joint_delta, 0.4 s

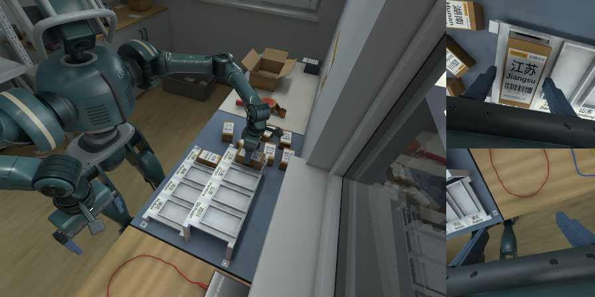R joints -25 126 27 119 -62 73 -139, 376 -298 1070, 0 0 -100, 0 -100 0, 110. L joints 90 38 -95 77 -89 86 46, 550 232 956, -1 2 -100, 12 -99 -2, 76. Torso joints 415. Base. Camera 737 -373 1617, -32 62 -72, 86 50 5

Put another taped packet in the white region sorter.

L551608524618524562392500 B500500500
